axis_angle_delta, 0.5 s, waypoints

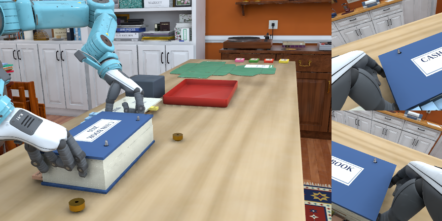R 507 -132 44, 0 45 -89, 100 -2 -1, 42, tips 9 9 124, 12 87 125, 6 43 74. L 504 133 47, 2 -45 -89, -100 -5 0, 42, tips 8 -9 124, 12 -87 125, 6 -43 74. Base. Camera 865 -625 309, -30 91 -27, 95 31 -2

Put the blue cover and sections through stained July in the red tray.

right position: -0.4 1.1 0.6; rotation: 0.62 -0.33 0.71 2.2; gripper: 4.1; thumb: 1.7 -0.2 0.0; index: 0.8 -0.3 0.1; middle: 0.0 0.0 0.0
left position: -0.2 -1.3 0.8; rotation: -0.38 -0.09 -0.92 1.8; gripper: 4.1; thumb: 0.7 0.0 0.0; index: 0.3 0.1 0.0; middle: 0.0 0.0 -0.1
base: 0.0 0.0 0.0
